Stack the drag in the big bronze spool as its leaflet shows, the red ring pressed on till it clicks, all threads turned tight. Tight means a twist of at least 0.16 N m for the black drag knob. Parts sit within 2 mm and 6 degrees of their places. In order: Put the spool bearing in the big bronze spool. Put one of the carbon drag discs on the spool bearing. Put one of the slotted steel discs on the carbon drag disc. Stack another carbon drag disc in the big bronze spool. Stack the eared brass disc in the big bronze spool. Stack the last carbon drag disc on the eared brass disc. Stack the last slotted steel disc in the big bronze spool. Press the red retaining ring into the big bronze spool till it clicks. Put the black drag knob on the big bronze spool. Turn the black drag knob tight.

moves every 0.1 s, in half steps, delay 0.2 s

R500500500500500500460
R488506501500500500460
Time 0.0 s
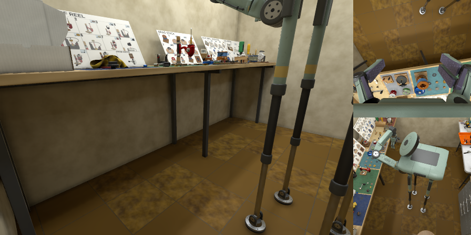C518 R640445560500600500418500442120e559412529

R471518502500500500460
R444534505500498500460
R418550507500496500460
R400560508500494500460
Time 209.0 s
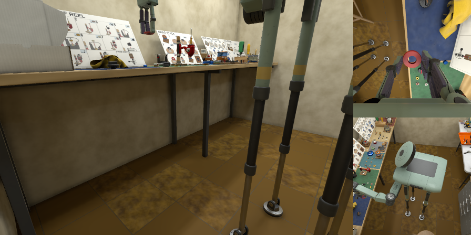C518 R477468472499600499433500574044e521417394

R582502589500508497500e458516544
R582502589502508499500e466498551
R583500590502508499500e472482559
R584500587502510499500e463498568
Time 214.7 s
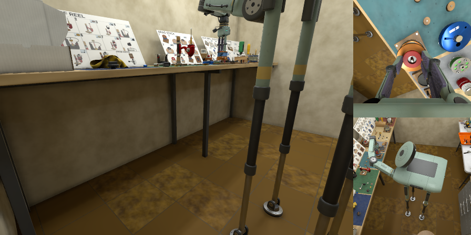C518 R586481603500600500471500596044e544428524

R498494501
hold
hold
R498494501500500500513
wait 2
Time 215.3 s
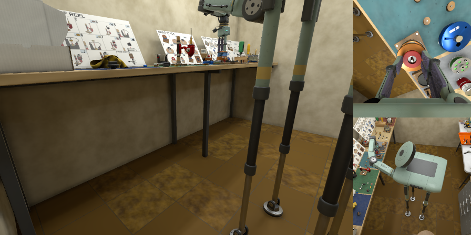C518 R586481603500600500471500596044e544427524

hold
hold
hold
hold
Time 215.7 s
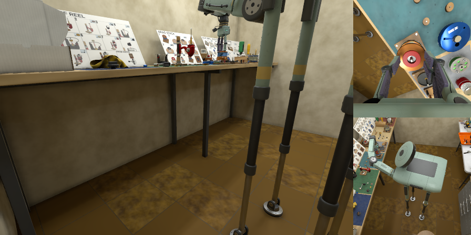C518 R586481604500600500471500596057e544427524

hold
R498482494
R494464482
R483454450
R472460416
R462464396
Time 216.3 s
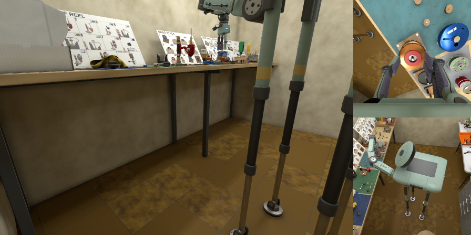C518 R585476601500600500471500596057e541424521

R458472391
R451480392e424482417
R440484395e426490413
R434488399
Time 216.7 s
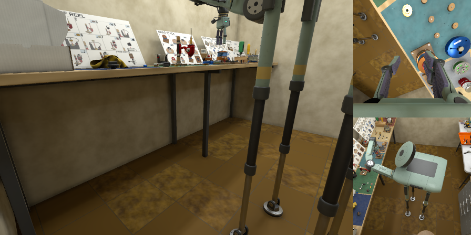C518 R578469580500600501471499596057e524417504

R428492404497498500500
R423498408
R418500409
R417500410e454516397
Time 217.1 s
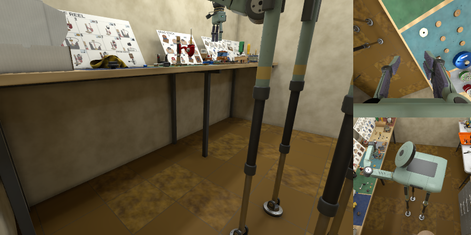C518 R562467558500600501470499595057e510416483

R416500413e460520395
R418500414e468522394
R416500413e475520391
R415500411e481524389
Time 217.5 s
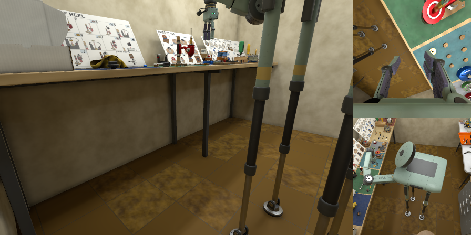C518 R545467540500600501470499595057e502419461

R416502413497498500500e489526393
R415502411e496530392
R418502414e506524395
R418502414e522500393
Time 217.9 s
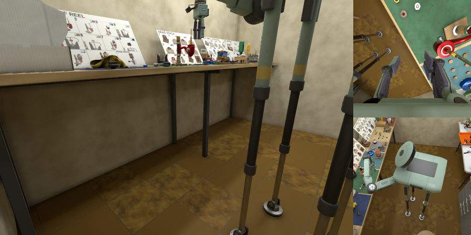C518 R528467521500600501469500595057e499425438

R416502413e528498391
R417506410e536496398
R418510414e540494407
R416514413
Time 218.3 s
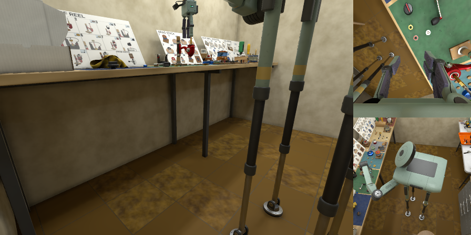C518 R513467506501600501469500595057e504426416

R418514414
R418520414498498501500e541502431
R418522414e541498439
R418522414e536506448
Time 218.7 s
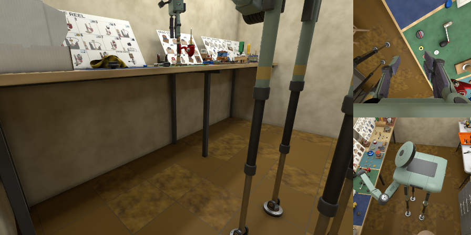C518 R496470488501600501469500595057e512428399

R419524416e525526456
R419524416
R420522417e523508470
R420524417e525492476
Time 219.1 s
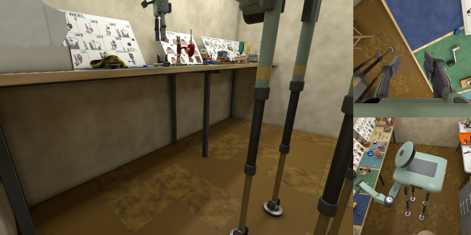C518 R477475468501600500468500595057e518431390

R419524416e518494484
R420524417500498503500e507510490
R417524420e498522494
R409528433
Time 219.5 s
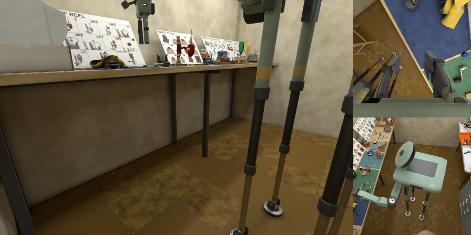C518 R463480453501600500468500595057e522432386

R404536452
R406540486
R417542510
R442532523498500501500
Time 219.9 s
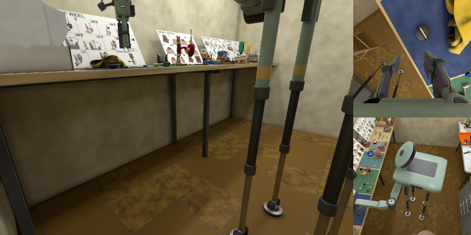C518 R442487440501600500467500595057e516437390

R467522523
R485510516
hold
hold
